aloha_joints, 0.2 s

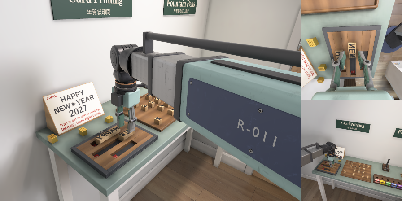R joints 67 85 79 79 0 -85 68, 293 -566 56, 0 0 -100, -71 71 0, 36. Torso joints 665. Base. Camera 294 6 434, -12 -89 -44, -99 11 5
[1.166, 1.487, 0.079, 0.079, 0.002, -1.487, 1.189, 0.37, 0.665, 0.000, 0.000, 0.000]

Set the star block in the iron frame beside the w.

[1.253, 1.501, 0.095, 0.095, 0.001, -1.501, 1.103, 0.40, 0.665, 0.000, 0.000, 0.000]
